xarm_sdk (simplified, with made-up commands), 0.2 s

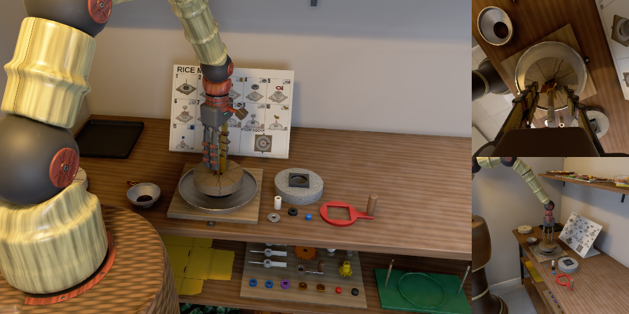R 589 -296 137, 0 0 -100, 80 -60 0, 54. Base. Camera -502 -225 840, 84 -9 -54, -11 -99 1
arm.set_servo_cartesian([589.4, -295.9, 137.1, -179.8, 0.0, 53.1])
arm.set_gripper_position(346)
base.move(0.0, 0.0, 0.0)

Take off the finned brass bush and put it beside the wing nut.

arm.set_servo_cartesian([589.7, -296.0, 137.3, -179.7, -0.1, 52.6])
arm.set_gripper_position(88)
base.move(-0.1, 0.0, 0.0)
